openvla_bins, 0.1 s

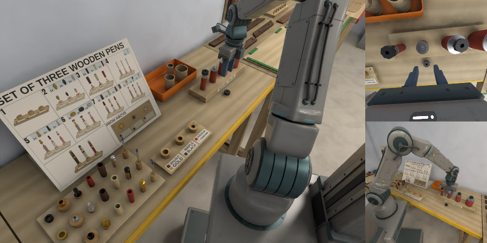R 179 -205 920, -5 67 74, 64 -55 54, 39. Base. Camera 1495, 5 -68 -73

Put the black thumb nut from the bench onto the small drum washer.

129 139 138 128 128 128 90 128 128 128
